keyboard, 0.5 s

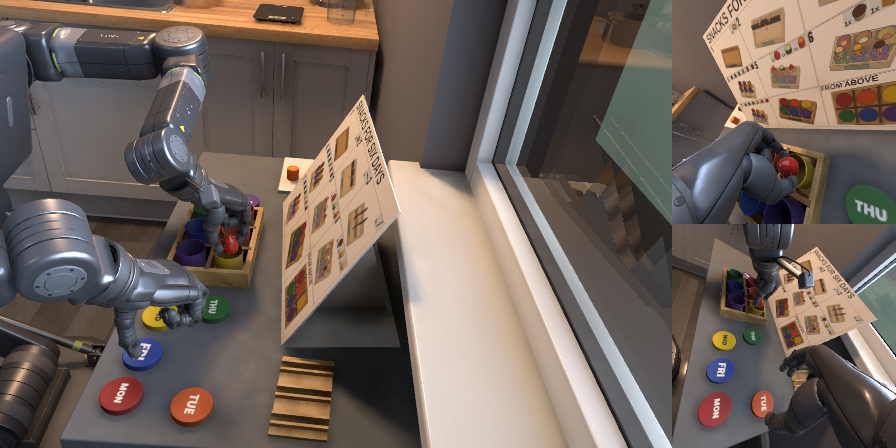R -176 500 467, 0 100 0, 60 0 80, 62, tips 15 8 124, 24 85 126, 6 85 126, -10 40 66, -21 39 59. L -141 569 751, 1 100 0, -71 1 -70, 16, tips 15 -25 124, 15 -67 125, 7 -44 66, -10 -41 59, -21 -40 53. Base. Camera 641, 5 56 82, 100 -8 0

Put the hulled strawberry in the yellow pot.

L> f1 x2 thumb 0 6 1 index 0 -6 1
